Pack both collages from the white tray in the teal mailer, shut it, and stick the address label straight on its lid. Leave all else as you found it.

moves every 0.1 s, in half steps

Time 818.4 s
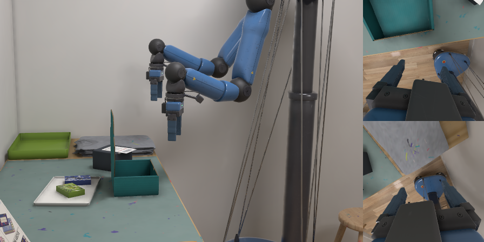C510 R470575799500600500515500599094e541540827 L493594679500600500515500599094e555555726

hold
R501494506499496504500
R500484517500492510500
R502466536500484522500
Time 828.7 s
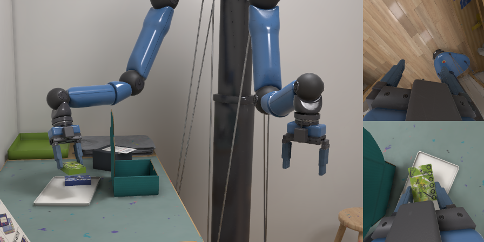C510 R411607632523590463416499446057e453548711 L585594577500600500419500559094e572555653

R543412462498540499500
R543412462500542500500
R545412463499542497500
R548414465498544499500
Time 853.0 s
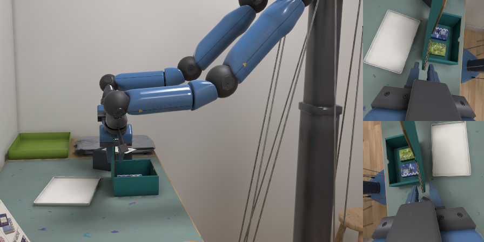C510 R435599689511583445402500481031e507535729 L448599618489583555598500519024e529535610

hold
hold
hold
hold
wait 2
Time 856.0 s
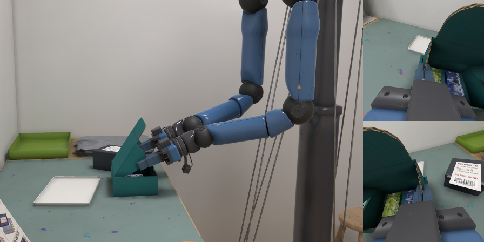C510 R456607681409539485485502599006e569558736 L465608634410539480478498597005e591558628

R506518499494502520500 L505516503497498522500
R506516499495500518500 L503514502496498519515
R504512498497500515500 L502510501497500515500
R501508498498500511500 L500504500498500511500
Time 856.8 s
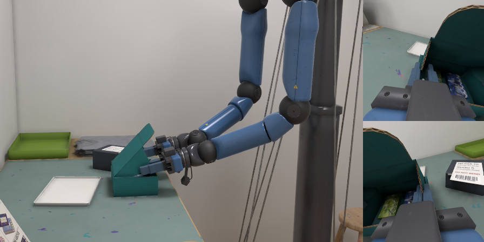C510 R457611681404522484485503599006e566558735 L466611634405522479477496597020e588558628

hold
hold
L509498501
L520496502
L537490503500502500500
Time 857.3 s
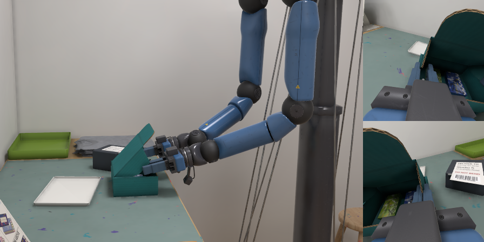C510 R457611681404522484485503599006e567558735 L468611635405522479477496597020e591558628

L546486500499502497500
L541484487501500488500
L531482473504500481500
L523480470505502479500
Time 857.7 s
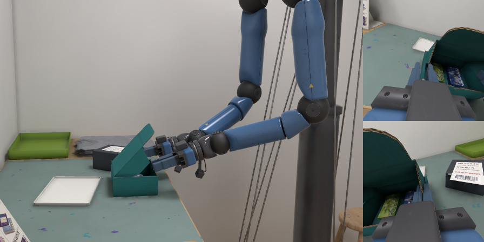C510 R457611681404522484485503599006e566558734 L478607631408532480478497597020e602556625

L516476480500504478500
L511470488496506481500
L508468491492508483500
L509464497491512482500
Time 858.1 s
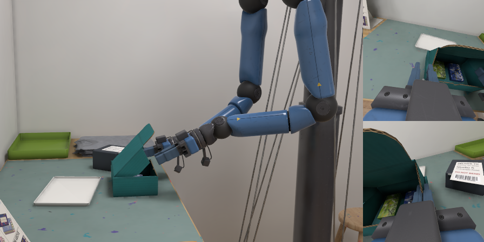C510 R457611681404522484485503599006e566558734 L480601628412543483482502598020e608555625

L510444514481522482500
L508420535469532481500
L507410546465538481500
L504412551463540480500
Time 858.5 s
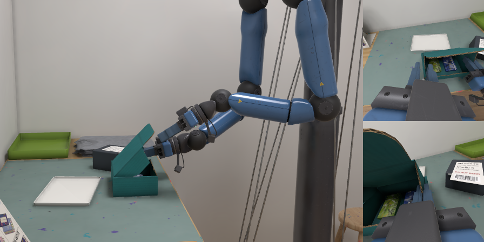C510 R457611681404523484485503599006e566558735 L483583636416555493509526596020e610555624

L494420554461544476500
L485430557459548472540
L474446562458548469540
L464466563458548469540
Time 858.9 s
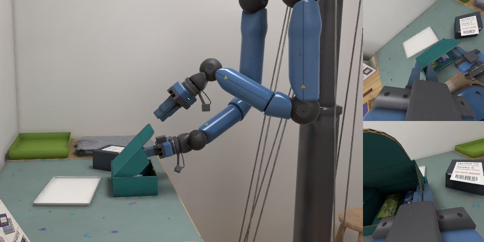C510 R457611681404523485485503599006e566558735 L479569649429570501548547574020e595557626

L451488564459548467540
L443506565462546464540
L437520563463544465530
L435532560465540466500
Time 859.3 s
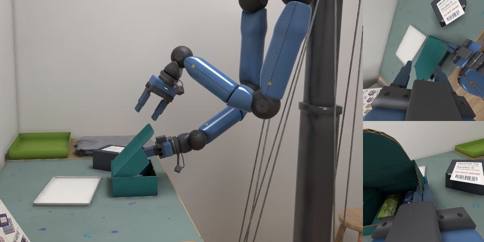C510 R457611681404523484485503599006e567558735 L468570661447585500577548542060e566555636

L442540552470534470500
L457544541477528474500
L487544525487516487500
L515540510
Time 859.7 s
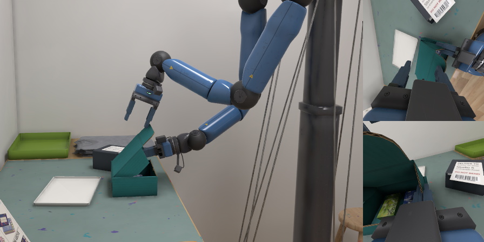C510 R457611681404523484485503599006e567558735 L460581671463593493591537516064e551549644

L525542503500500500500
L520550502
L506556499
L492554497
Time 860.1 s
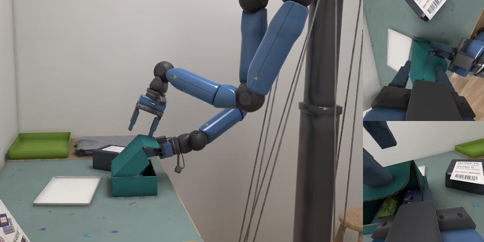C510 R457611681404523484485503599006e566558734 L462590671464593493592537516064e555551643

L488548496
L488542496502500501462
L492532494
L495522494
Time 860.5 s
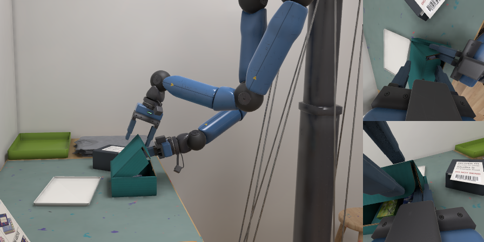C510 R457611681404523484485503599006e566558734 L460597671464593494592536516065e554551643

hold
hold
L496500499
R503502502500500500510
